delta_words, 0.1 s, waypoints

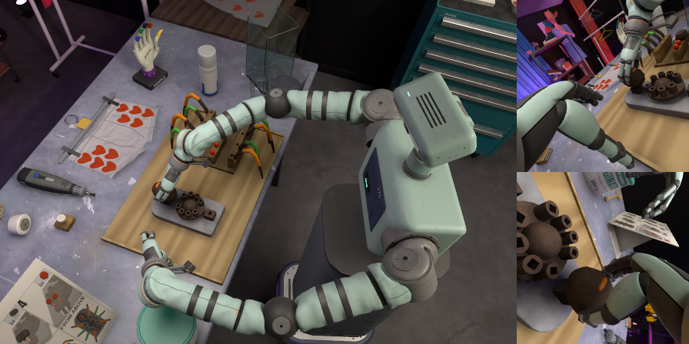R -247 1100 644, -42 90 15, -34 0 -94, 49, tips 14 6 105, 20 69 105, 5 66 105. L -221 1047 427, 7 92 39, 60 28 -75, 81, tips 13 10 103, 18 -89 104, 3 -90 105. Base. Camera 2173, 4 83 55, 100 -5 0

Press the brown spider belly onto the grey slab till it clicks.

R right 0 tipaway 0 close 15t501520498i499489499m500490497 L away 1 tipaway 0 B500500500
